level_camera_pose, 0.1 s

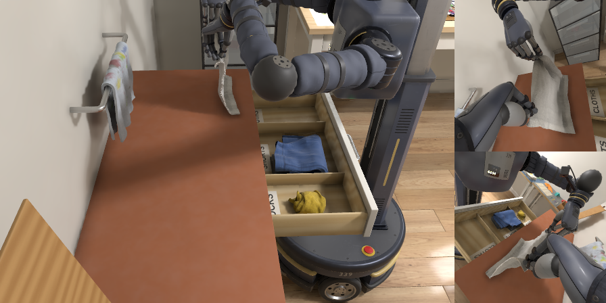R -28 579 1366, 1 100 0, 35 0 -94, 0, tips 13 46 123, 22 47 124, 1 53 128, -13 47 122, -27 49 109. L -15 595 1187, 0 100 0, 61 0 -79, 0, tips 13 -49 122, 22 -48 125, 2 -52 126, -13 -47 122, -28 -49 110. Base. Camera 1550, 0 63 77, 100 0 0
R493645592501600500535500406000t500500500i500500500m500500500r500500500l500500500 L496649547500600500561500421000t500500500i500500500m500500500r500500500l500500500 B500500500

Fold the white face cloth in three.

R489648592500600500535500406000t508536477i497479488m505482490r500501500 L493651547500600500561500421000t507467479i497522488m503514492l500499500
